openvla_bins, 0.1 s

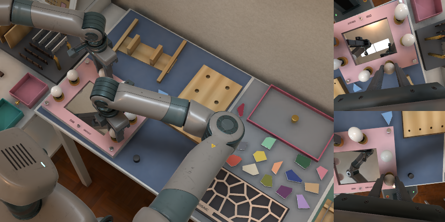R -164 70 1532, 1 47 88, 63 68 -37, 38. L -212 -128 1638, 2 47 88, -69 -63 35, 38. Base. Camera 2226, -2 -47 -88

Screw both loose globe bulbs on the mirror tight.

129 128 128 128 139 149 65 128 128 128 129 139 147 65 128 128 128
